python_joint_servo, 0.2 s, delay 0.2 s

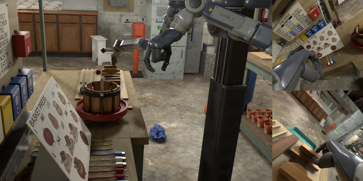R joints 79 49 -44 34 -12 -45 60, 279 -820 49, -8 -20 -98, -5 -98 21, 0, tips 23 39 124, 22 66 128, 5 41 64, -18 145 98, -38 123 85. L joints 93 87 -68 130 80 -80 37, 371 297 352, 0 0 -100, -100 1 0, 28, tips 15 -26 125, 24 -69 125, 6 -68 125, -9 -40 66, -21 -39 60. Torso joints 730. Base. Camera 725 1230 621, -27 -90 -34, -96 27 4
right.servo_j([1.378, 0.863, -0.762, 0.590, -0.211, -0.786, 1.050])
right.gripper.move(0.000)
right.move_thumb(0.023, 0.039, 0.124)
right.move_index(0.022, 0.066, 0.128)
right.move_middle(0.005, 0.041, 0.064)
right.move_ring(-0.018, 0.145, 0.098)
right.move_little(-0.038, 0.123, 0.085)
left.servo_j([1.615, 1.512, -1.180, 2.273, 1.391, -1.392, 0.645])
left.gripper.move(0.028)
left.move_thumb(0.015, -0.026, 0.125)
left.move_index(0.024, -0.069, 0.125)
left.move_middle(0.006, -0.068, 0.125)
left.move_ring(-0.009, -0.040, 0.066)
left.move_little(-0.021, -0.039, 0.060)
torso.move(0.730)
base.move(0.000, 0.000, 0.000)

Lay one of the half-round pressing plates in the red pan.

right.servo_j([1.445, 0.857, -0.789, 0.772, -0.141, -0.909, 0.951])
right.move_thumb(0.024, 0.059, 0.116)
right.move_index(0.021, 0.051, 0.124)
right.move_ring(-0.018, 0.144, 0.098)
left.servo_j([1.617, 1.513, -1.177, 2.273, 1.394, -1.393, 0.643])
left.move_middle(0.006, -0.067, 0.125)
left.move_ring(-0.010, -0.040, 0.065)
